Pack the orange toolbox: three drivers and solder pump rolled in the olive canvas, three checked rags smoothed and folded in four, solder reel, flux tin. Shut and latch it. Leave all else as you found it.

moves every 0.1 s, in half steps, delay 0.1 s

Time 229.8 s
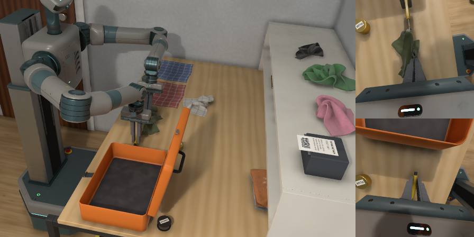C535 R470763572500600500402500519014e423672505 L480762623494594466402500519003e487696731

hold
hold
hold
hold
hold
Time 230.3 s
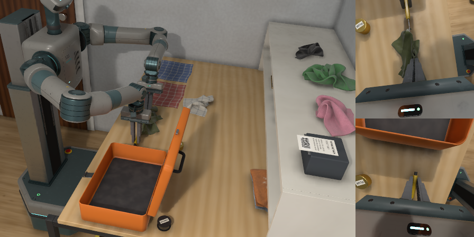C535 R470763572500600500402500519014e423672505 L480762623494594466402500519003e487696731

hold
hold
hold
hold
hold
hold
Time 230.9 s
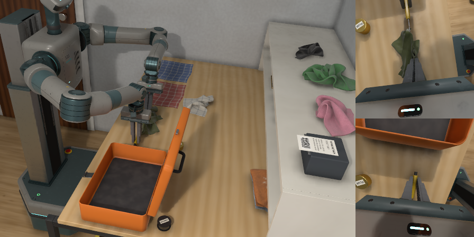C535 R470763572500600500402500519014e423672505 L480762623494594466402500519003e487696731

hold
hold
hold
hold
hold
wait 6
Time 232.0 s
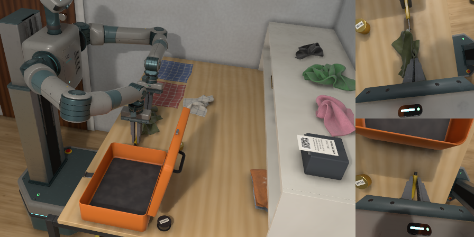C535 R470763572500600500402500519014e423672505 L480762623494594466402500519003e487696731

hold
hold
hold
hold
hold
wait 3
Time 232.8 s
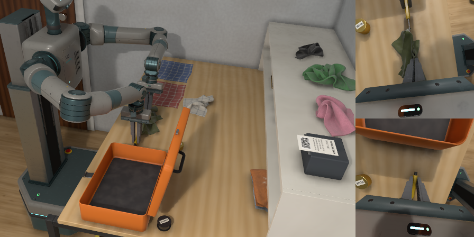C535 R470763572500600500402500519014e423672505 L480762623494594466402500519003e487696731

hold
hold
hold
hold
hold
hold
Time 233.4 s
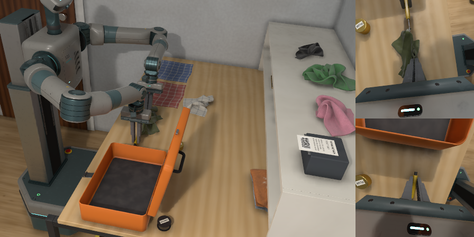C535 R470763572500600500402500519014e423672505 L480762623494594466402500519003e487696731

hold
hold
hold
hold
hold
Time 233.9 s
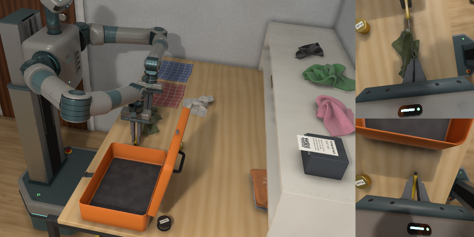C535 R470763572500600500402500519014e423672505 L480762623494594466402500519003e487696731

hold
hold
hold
hold
hold
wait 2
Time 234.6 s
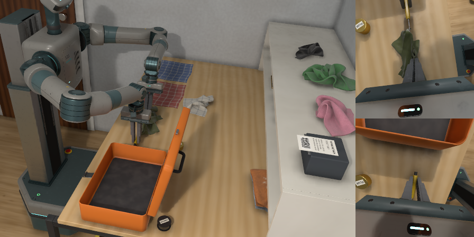C535 R470763572500600500402500519014e423672505 L480762623494594466402500519003e487696731

hold
hold
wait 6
R498498501
R496498497 L499498503
R494496494
